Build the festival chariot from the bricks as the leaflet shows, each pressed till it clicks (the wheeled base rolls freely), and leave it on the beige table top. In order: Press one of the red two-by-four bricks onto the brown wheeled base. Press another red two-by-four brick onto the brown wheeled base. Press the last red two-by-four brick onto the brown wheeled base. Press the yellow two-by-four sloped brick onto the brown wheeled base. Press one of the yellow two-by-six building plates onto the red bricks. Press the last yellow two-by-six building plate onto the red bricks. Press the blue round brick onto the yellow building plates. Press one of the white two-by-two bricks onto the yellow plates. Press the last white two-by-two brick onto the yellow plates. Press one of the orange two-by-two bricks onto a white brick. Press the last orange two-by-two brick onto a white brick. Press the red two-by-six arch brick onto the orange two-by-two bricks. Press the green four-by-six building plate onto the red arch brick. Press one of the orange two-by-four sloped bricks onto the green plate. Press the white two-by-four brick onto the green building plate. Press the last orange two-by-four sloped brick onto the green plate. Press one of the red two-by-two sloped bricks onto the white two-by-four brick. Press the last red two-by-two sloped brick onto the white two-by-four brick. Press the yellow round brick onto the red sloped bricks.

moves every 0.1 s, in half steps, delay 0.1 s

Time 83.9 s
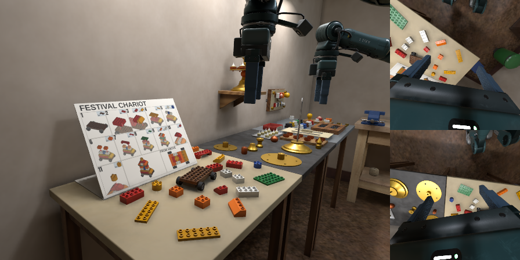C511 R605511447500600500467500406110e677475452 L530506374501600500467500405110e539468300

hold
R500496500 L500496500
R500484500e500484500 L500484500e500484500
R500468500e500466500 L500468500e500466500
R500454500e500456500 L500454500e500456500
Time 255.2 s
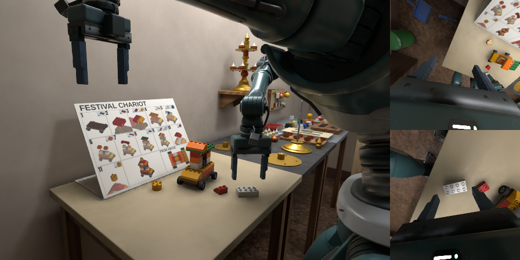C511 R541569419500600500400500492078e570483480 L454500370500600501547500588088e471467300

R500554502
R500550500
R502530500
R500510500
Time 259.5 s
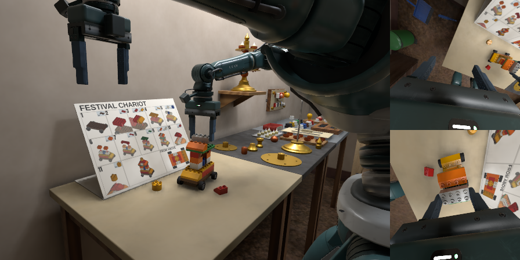C511 R506545445501600499413501549062e570473480 L454500370500600500547500588088e471467300

R498512498
R498510498
R500508500
R500508500
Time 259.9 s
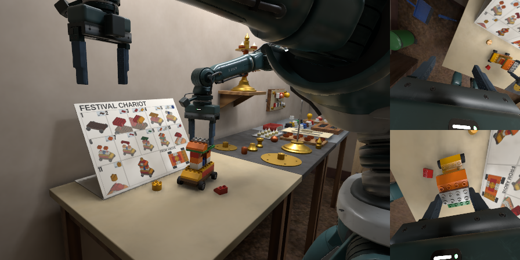C511 R506548445501600499413501549062e569474480 L454500370500600500547500588088e471467299

R500506500
hold
hold
hold
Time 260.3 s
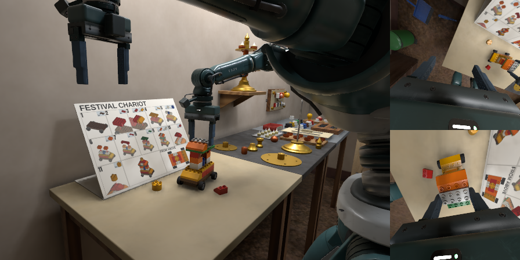C511 R506548444500600499413500549062e569474480 L454500370500600501547500588088e471467299

hold
hold
R502502502
R502500502
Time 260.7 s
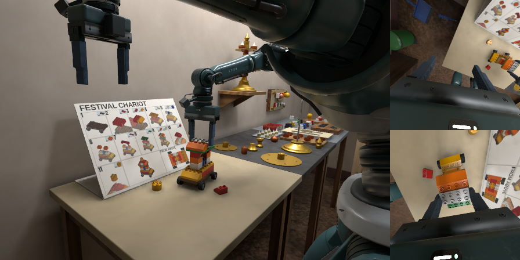C511 R506548444500600499413501549062e569474480 L454500370500600501547500588088e471467299

R500498500
R500496500
R498494500
hold
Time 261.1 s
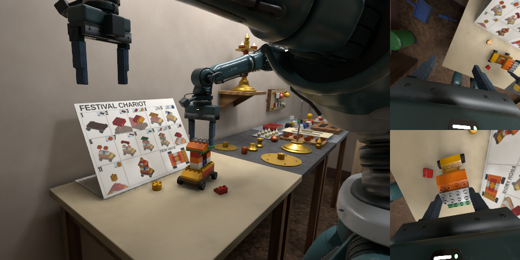C511 R506548445501600500413501549062e569474480 L454500370500600500547500588088e471467299

R498502500
hold
R500506498
R500506498
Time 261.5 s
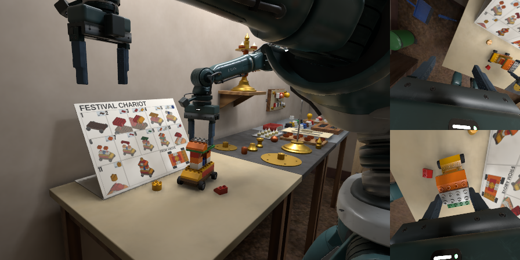C511 R505548445501600499413501549062e569474480 L454500370500600501547500588088e471467300

R500506500
hold
hold
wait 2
R500512500
